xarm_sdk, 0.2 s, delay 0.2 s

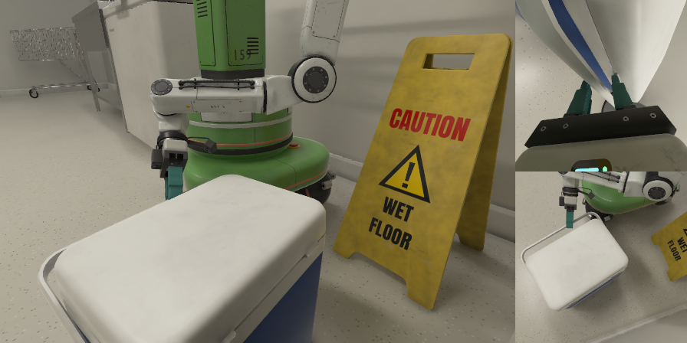R 257 -392 300, 68 -36 -65, 68 -3 73, 38. Camera 789 -575 591, -73 56 -40, 62 79 -2
arm.set_servo_cartesian([256.7, -391.6, 300.0, 131.4, 12.7, 73.1])
arm.set_gripper_position(345)

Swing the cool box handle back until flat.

arm.set_servo_cartesian([304.8, -365.6, 373.9, 151.7, 14.8, 83.3])
arm.set_gripper_position(344)
